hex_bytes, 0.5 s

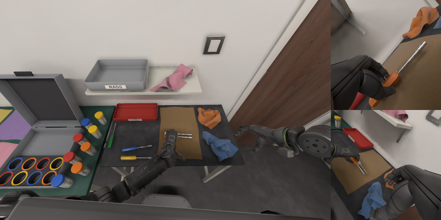R 318 465 210, -22 97 -9, -34 1 94, 64, tips 13 1 104, 18 78 105, 3 78 105, -10 78 102, -24 79 90. L 48 681 343, 2 89 46, -24 45 -86, 16, tips 13 -26 105, 17 -55 105, 3 -53 105, -10 -51 102, -24 -50 92. Base. Camera 708, 0 78 63, 100 0 0

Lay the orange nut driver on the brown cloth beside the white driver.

800800800800800800341800800800800800800800800800800800800800800800800800800800800800C177FC91185A80374C8347F278D82A8047C480A7FF7E5800800800800
